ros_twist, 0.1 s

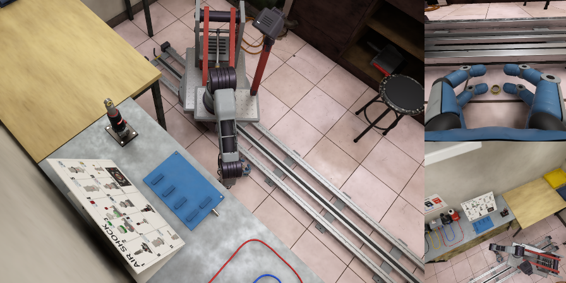R 440 213 21, -66 65 -37, 70 71 0, 26, tips 18 -21 130, 18 21 131, -18 21 130, -18 -21 131. Base. Camera 1178 -112 1907, -43 5 -90, 0 100 6

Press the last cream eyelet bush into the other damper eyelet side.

twist: {linear: {x: 0.000, y: 0.000, z: 0.000}, angular: {x: 0.00, y: 0.00, z: 0.00}}
gripper: {position: 0.016}
thumb: {thumb_x: 0.000, thumb_y: 0.000, thumb_z: 0.000}
index: {index_x: 0.000, index_y: 0.000, index_z: 0.000}
middle: {middle_x: 0.000, middle_y: 0.000, middle_z: 0.000}
ring: {ring_x: 0.000, ring_y: 0.000, ring_z: 0.000}
cmd_vel: {linear: {x: 0.000, y: 0.000}, angular: {z: 0.00}}
